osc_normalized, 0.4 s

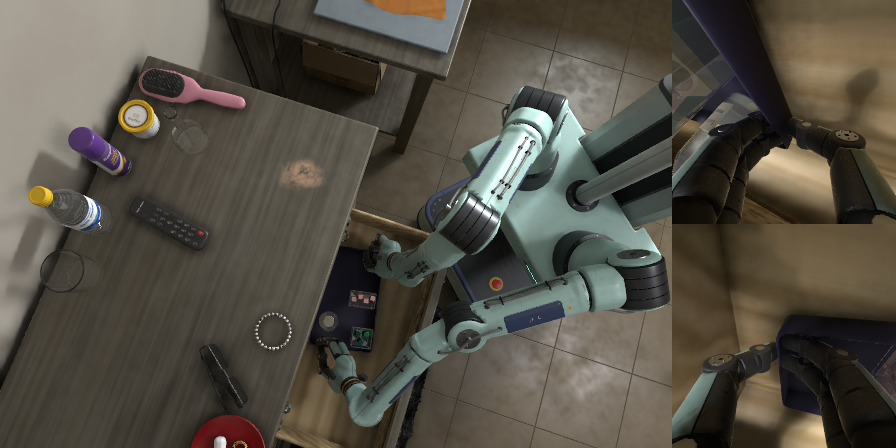R 522 -141 38, 17 -38 -91, 63 75 -20, 0, tips 0 -15 176, 15 6 176, -15 6 177. L 791 53 34, 15 -68 -72, 70 58 -41, 0, tips 0 13 175, 15 -8 177, -15 -9 178. Camera 713 -2 1637, -8 -17 -98, -90 45 0

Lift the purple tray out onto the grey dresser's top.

[-0.054, 0.057, 0.171, 0.078, 0.050, -0.004, 1.00, 0.000, 0.000, 0.000, 0.000, 0.000, 0.000, 0.000, 0.000, 0.000, -0.050, 0.044, 0.168, 0.063, 0.047, -0.011, 1.00, 0.000, 0.000, 0.000, 0.000, 0.000, 0.000, 0.000, 0.000, 0.000]
